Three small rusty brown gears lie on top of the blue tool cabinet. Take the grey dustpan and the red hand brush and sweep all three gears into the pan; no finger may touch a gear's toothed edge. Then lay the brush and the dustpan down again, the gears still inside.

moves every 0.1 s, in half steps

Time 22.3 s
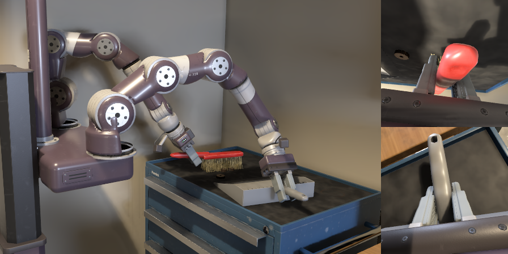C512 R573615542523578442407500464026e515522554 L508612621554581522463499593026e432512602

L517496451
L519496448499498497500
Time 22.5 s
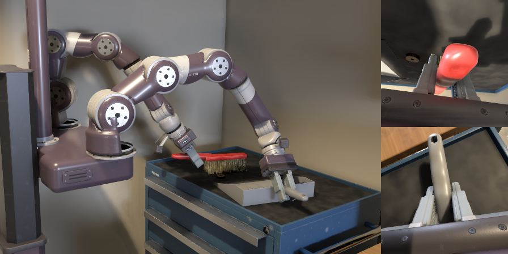C512 R573615542523578442407500464026e515522554 L510612616555581520467499595026e433512601

L518496450499494497500
L515496458500494500500
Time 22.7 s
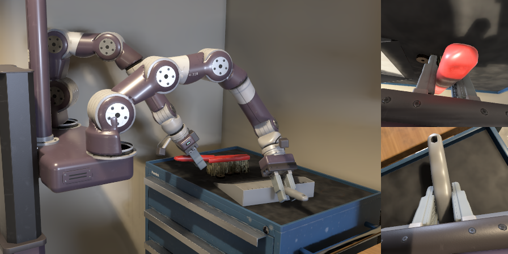C512 R573615542523578442407500464026e514522554 L513612611555581521465499594026e436512598

L508500477
L501502491
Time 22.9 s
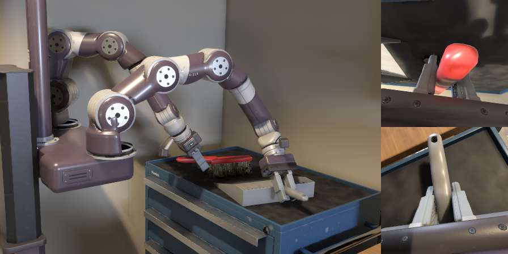C512 R573615542523578442407500464026e514522554 L514612608554581522463499593026e438511596

L496500500
hold
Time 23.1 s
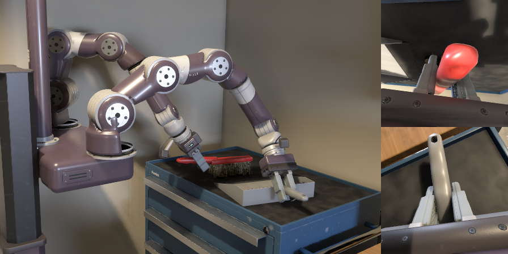C512 R573615542523578442407500464026e514522554 L514612607555581522464499593026e438512596

hold
hold
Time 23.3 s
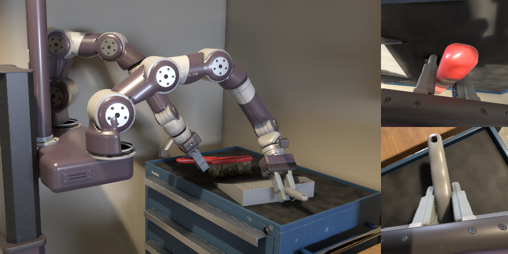C512 R573615542523578442407500464026e515522554 L514612608555581522464499593026e438512596

L504496483
L512494467
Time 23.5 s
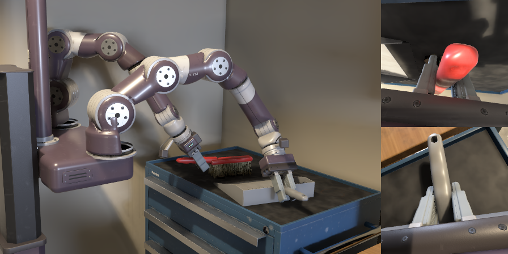C512 R573615542523578442407500464026e515522554 L515612606554581522463499593026e438512595

L515496458
L513494461e514500483
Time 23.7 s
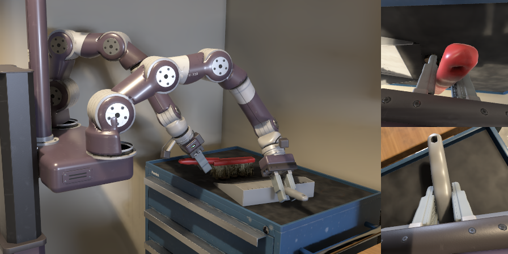C512 R573615542523578442407500464026e514522554 L517612602554581522463499593026e441511593

L507488471498502499500e505496489
L504478483e499490494
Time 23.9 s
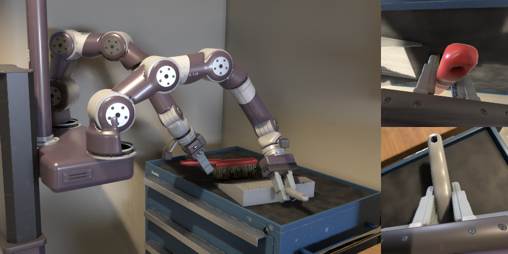C512 R573615541523578442407500463026e515521554 L518611599554582522463499593026e442511591

L503472488
L503474485
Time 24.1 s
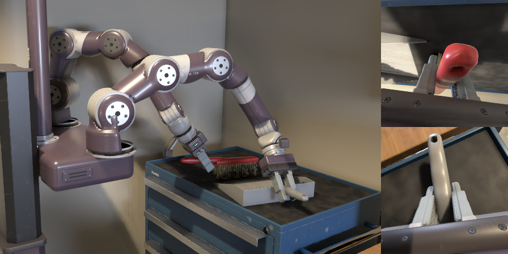C512 R573615541523578442407501464026e515521554 L518609598554581521463500593026e441509591

L505482477
L511490469
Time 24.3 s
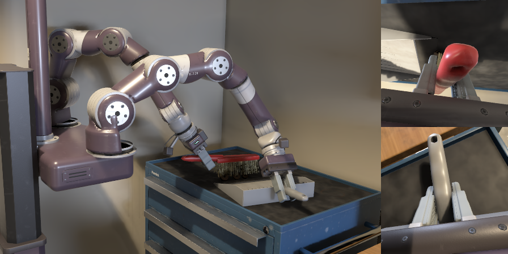C512 R573615542523578442407501464026e515521554 L519607596554581522463500593026e442508590

L512496463
L513500461
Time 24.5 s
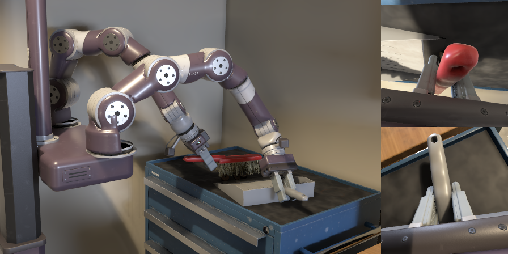C512 R573615542523578442407501464026e515521554 L521606592554581522463499593026e443508587

L512502460
L509498463
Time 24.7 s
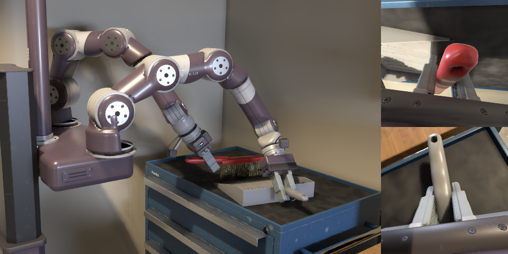C512 R573615542523578442407501464026e515521554 L522606587555581522463499593026e444509585

L503486485
L493476510
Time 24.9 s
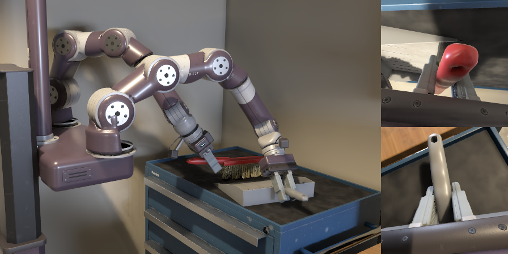C512 R573615541523578442407500464026e515521554 L523606585554581522464499593026e445508584

L483474541
L473482564
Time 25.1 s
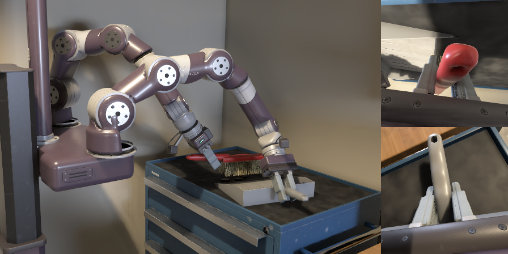C512 R573615542523578442407500464026e515521554 L522603589554582521464500593026e443505586

L469494573
L471498571
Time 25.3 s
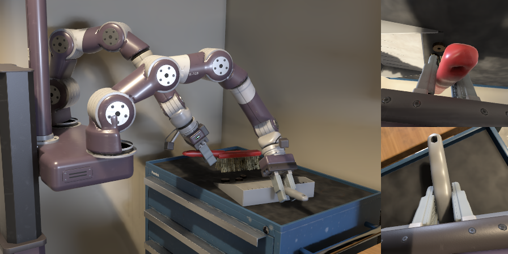C512 R573615542523578442407500464026e515521554 L519603596554581520464500593026e441504591

L477500554
L483498537
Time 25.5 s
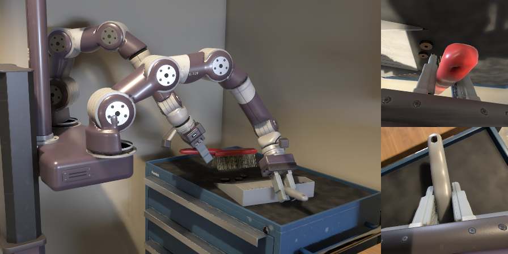C512 R573615542523578442407500464026e515521554 L516603602554581520464500593026e439504594

L490498520
hold
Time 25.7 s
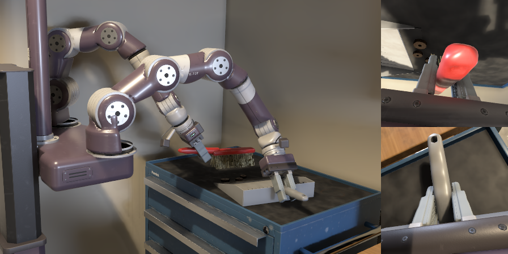C512 R573615542523578442407500464026e515521554 L515603605554582521464500593026e438504595

L497496501
hold
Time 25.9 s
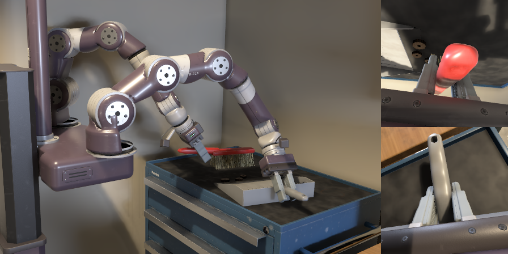C512 R573615542523578442407500464026e515521554 L515603605554582521464500593026e438504595

L497498501
Re503502502 L499512509e500520504
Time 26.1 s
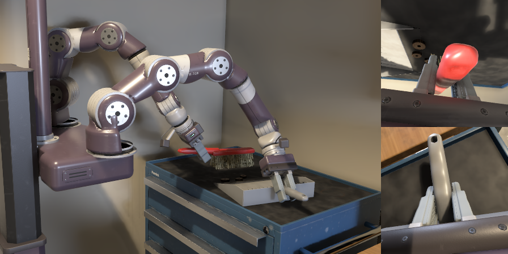C512 R573615542523578442407500464026e515521554 L515603605554582521464500593026e438504595

Re505502503 L500528514e503536507
Re505502503 L500536512e504542505
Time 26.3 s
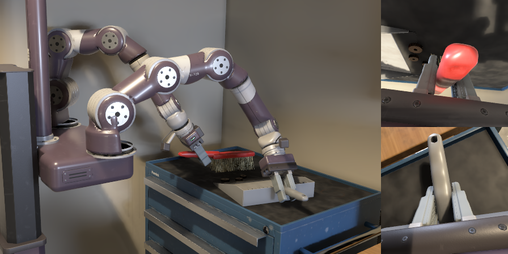C512 R573615542523578442407500464026e515521554 L516608607554582521464500593026e438507596

L499534502
L504520483
